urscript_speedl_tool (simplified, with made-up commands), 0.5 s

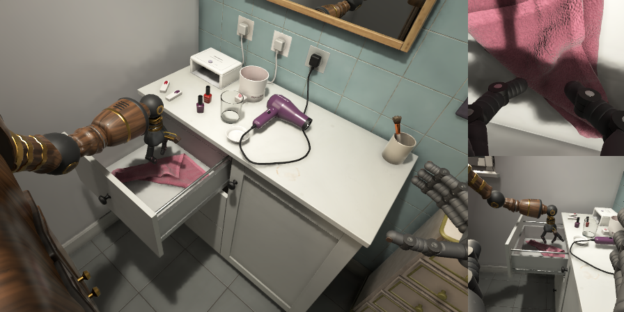R 334 379 279, -78 -1 62, 62 -14 78, 126, tips 0 -75 145, 23 74 147, 0 74 147, -23 74 147. L -214 828 776, 0 100 0, -38 0 -92, 36, tips 0 27 145, 23 -100 131, 0 -26 147, -23 -102 130. Camera 1503, 7 72 69, 100 -9 0

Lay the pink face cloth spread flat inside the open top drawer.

right: speedl(in_tool([0.000, 0.000, -0.002, 0.00, 0.00, 0.00]), a=5)
right: rq_move(0)
right: set_thumb([0.000, 0.000, 0.000])
right: set_index([0.000, 0.000, 0.000])
right: set_middle([0.000, 0.000, 0.000])
right: set_ring([0.000, 0.000, 0.000])
left: speedl(in_tool([0.016, 0.011, 0.007, 0.00, 0.00, 0.61]), a=5)
left: rq_move(183)
left: set_thumb([0.000, 0.000, 0.000])
left: set_index([0.000, 0.000, 0.000])
left: set_middle([0.000, 0.000, 0.000])
left: set_ring([0.000, 0.000, 0.000])
